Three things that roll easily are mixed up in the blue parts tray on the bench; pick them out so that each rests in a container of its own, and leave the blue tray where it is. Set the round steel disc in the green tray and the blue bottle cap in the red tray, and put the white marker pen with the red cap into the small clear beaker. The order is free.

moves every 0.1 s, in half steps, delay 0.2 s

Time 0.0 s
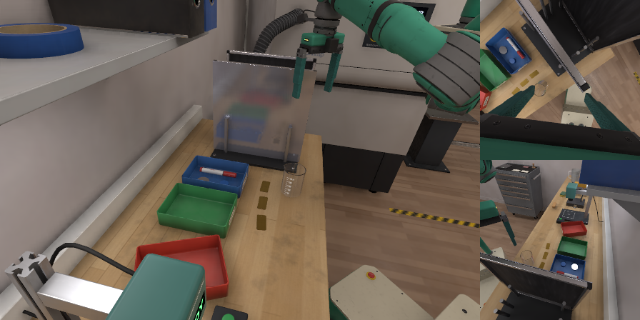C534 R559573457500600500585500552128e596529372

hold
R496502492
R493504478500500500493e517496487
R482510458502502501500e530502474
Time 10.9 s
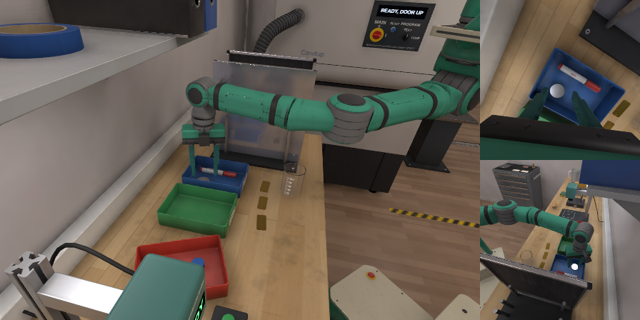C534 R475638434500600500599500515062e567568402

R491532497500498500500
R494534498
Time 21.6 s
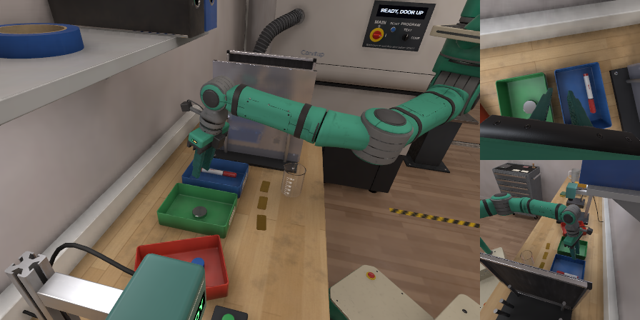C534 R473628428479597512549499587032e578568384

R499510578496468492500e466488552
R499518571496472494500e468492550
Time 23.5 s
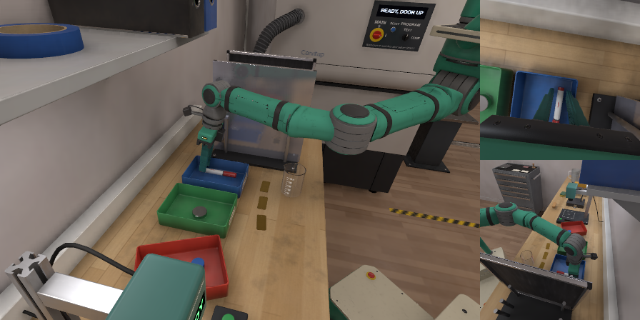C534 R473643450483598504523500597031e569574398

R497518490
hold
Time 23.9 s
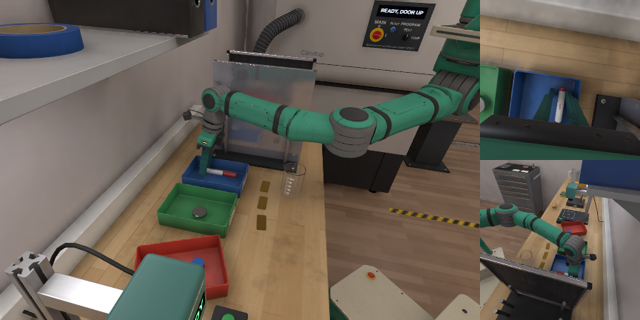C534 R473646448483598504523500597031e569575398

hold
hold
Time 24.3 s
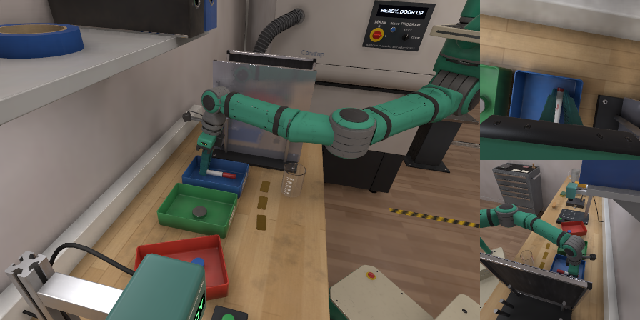C534 R473646448483598504523500597016e569576398

hold
R500484500e499484497
R500464500
R502434501
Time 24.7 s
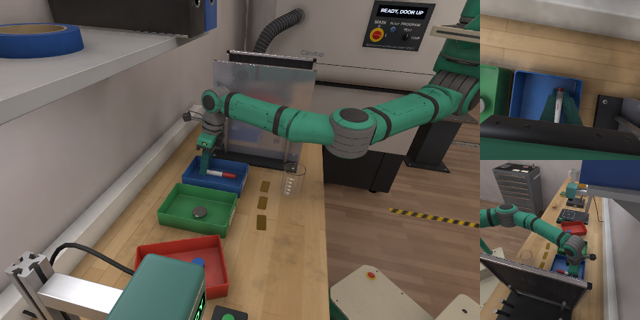C534 R473646448483598504523500597016e569574398

R506414502502502501500
R515406499508510509500e520460460
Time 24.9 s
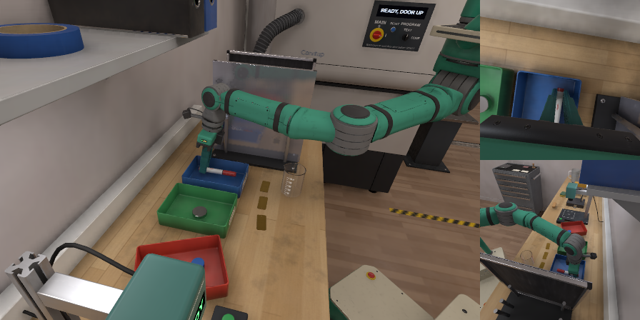C534 R473641448483598504523500597016e569571397

R528414499512516515500e539472435
R537428498517522518500e552496422
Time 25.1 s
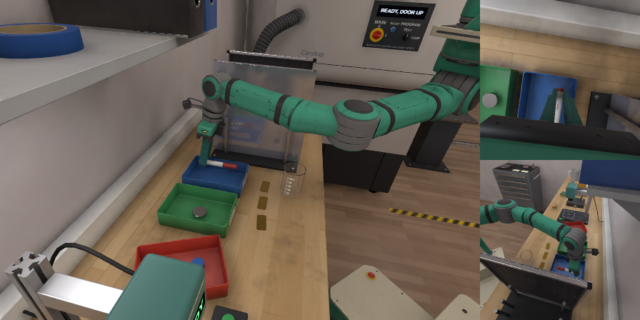C534 R473630448481598506524499597016e571566394

R542446500519524519500e561516419
R549458498521524520500e567528421
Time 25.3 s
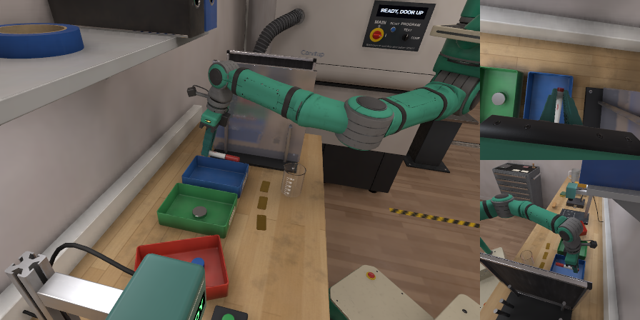C534 R477621448475596512531496595016e577565385

R555464500521526520500
R558468498520526522500
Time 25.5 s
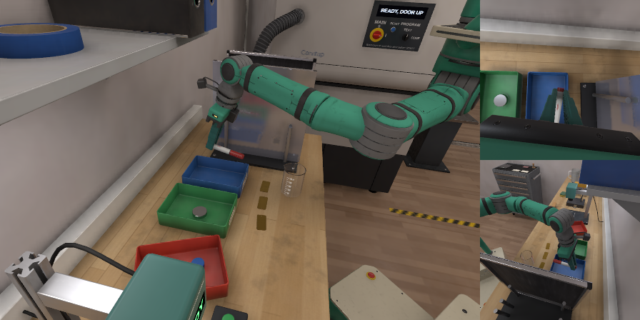C534 R482616448469593521540493591016e584568376

R560472497520524522500
R562476498521524520500
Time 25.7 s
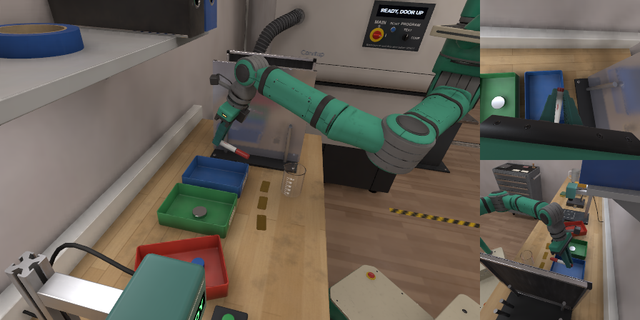C534 R488612448464588531550490586016e592573369

R562478498519526519500e576560456
R564478498518526521500e576560462
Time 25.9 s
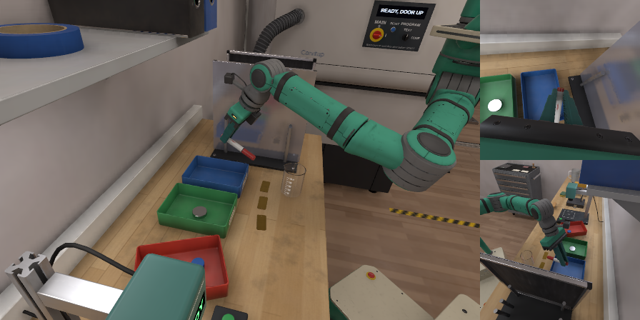C534 R495609447460582541558488581016e601580363

R566478497520526522500e575568472
R565478496521526520500e573574483
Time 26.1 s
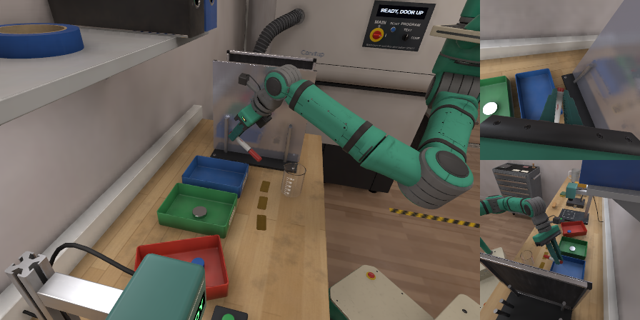C534 R502606447458576550567488574016e609586359

R565478496521526520500e569572490
R566480497518526521500
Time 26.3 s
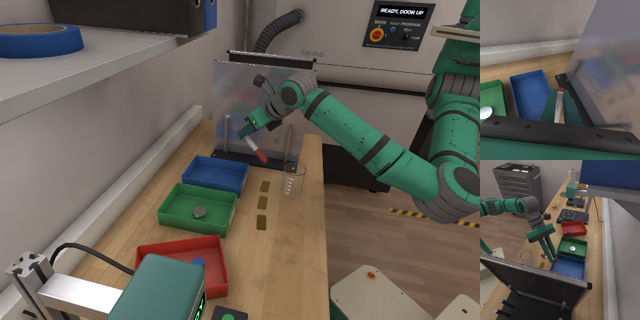C534 R509604446457568559574489566016e617594356

R567480495518524521500
R566480497519524519500
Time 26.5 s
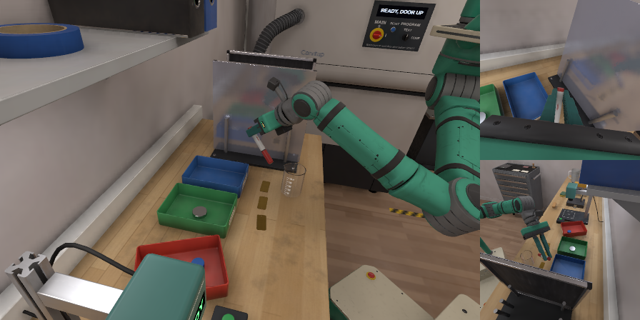C534 R517601446458560568581491558016e625602356

R569478496519526519500
R573482495518524517500e554560516
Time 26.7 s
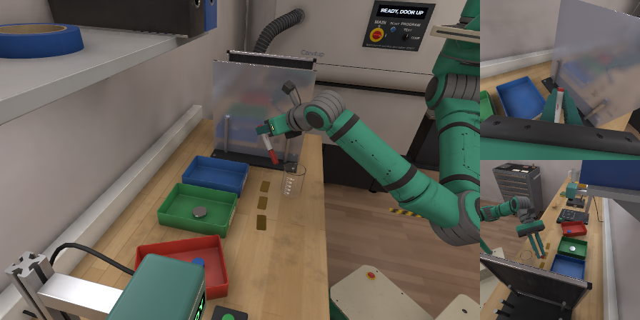C534 R524599445460552576586494550016e632610357

R575486491514518513500e555548512
R557496494508510507500
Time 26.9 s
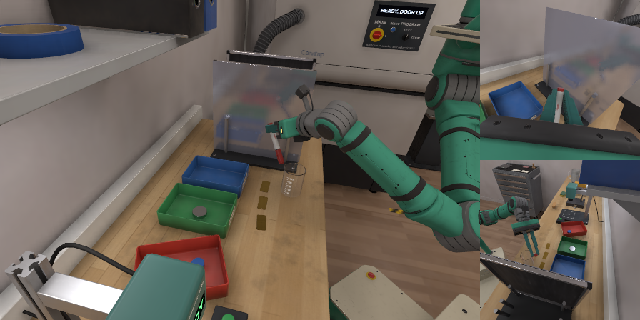C534 R532596445464543582591497542016e638617359

R535504497501506503500
R515506499
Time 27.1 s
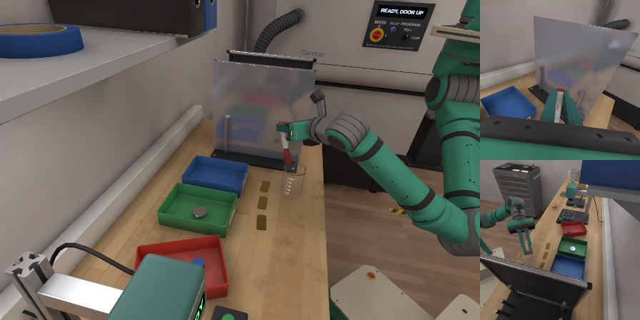C534 R540595444466538586593500537016e643622360

R504504499
hold
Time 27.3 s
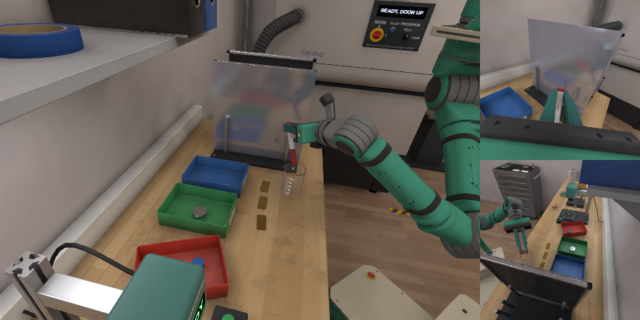C534 R543596443467537587594501535016e644623360

hold
R501512496502500501500
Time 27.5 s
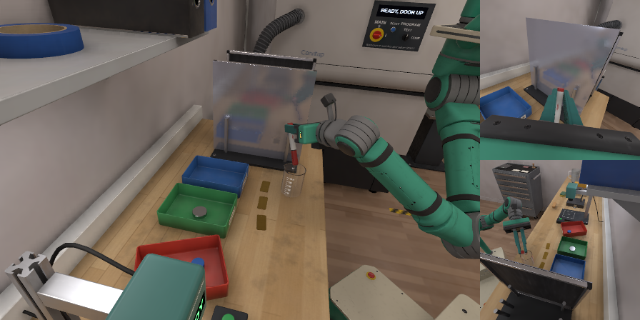C534 R543596443467537587594501535016e644623360

R503524492504500501500
R505536485512500502500
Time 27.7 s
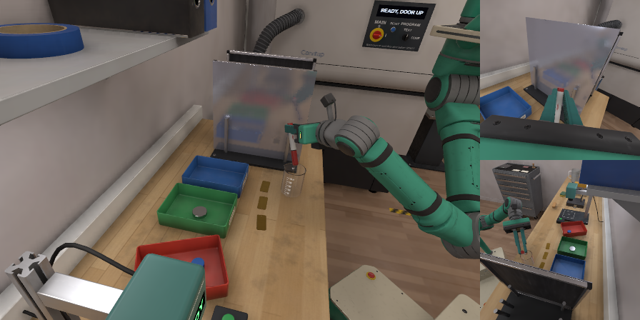C534 R543596443467537587594501535016e645624361

R505546479517500506500e542568546
R508552477521500507500e543572555
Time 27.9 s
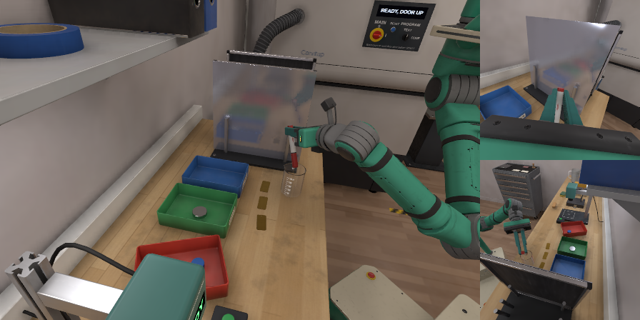C534 R543600442467535588594500535016e648629364

R510552478521500507500e540568558
R508546482517500506500e531556553
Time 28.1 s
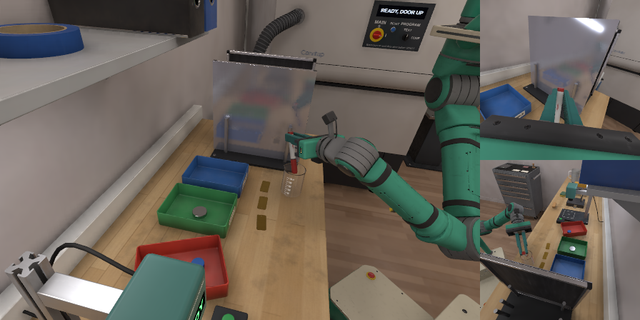C534 R544605439466527590594500535016e653637371

R508540484513500504500e521540543
R505534485508500503500e516526529
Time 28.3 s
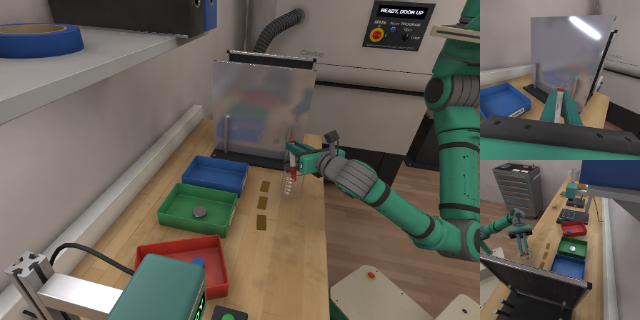C534 R545611437465518592593500536016e656644377

R504528489e509514516
R503520492e506506506
